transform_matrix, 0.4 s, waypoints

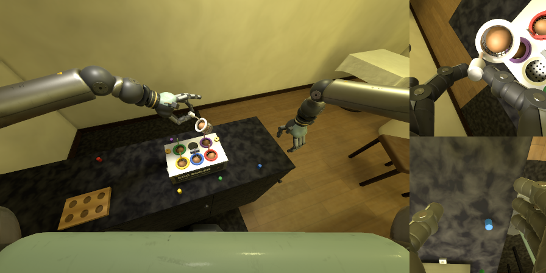R 558 -429 1030, 0 -2 -100, -90 -43 1, 77, tips 0 -49 145, 23 47 147, 0 46 147, -23 47 146. L 567 67 1218, 27 -71 -65, -68 34 -65, 11, tips 0 13 143, 23 -77 145, 0 -16 146, -23 -78 145. Base. Head 0 52. Camera 132 0 1614, 62 0 -79, 0 -100 0
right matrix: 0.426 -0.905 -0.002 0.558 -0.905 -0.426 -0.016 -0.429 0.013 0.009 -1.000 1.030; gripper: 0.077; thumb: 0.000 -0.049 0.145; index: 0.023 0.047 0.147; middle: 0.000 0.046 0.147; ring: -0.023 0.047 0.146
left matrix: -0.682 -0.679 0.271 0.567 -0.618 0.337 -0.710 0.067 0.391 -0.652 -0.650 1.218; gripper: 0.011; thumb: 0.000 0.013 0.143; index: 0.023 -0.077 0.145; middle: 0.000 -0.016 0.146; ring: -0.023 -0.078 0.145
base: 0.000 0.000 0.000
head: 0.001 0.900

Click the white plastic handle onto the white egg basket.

right matrix: 0.426 -0.905 -0.001 0.558 -0.905 -0.426 -0.015 -0.430 0.013 0.008 -1.000 1.029; gripper: 0.078; middle: 0.000 0.047 0.147; ring: -0.023 0.047 0.147
left matrix: -0.643 -0.745 0.178 0.574 -0.730 0.527 -0.435 0.065 0.230 -0.409 -0.883 1.216; gripper: 0.000; thumb: 0.000 -0.016 0.124; middle: 0.000 0.032 0.111
head: -0.001 0.900
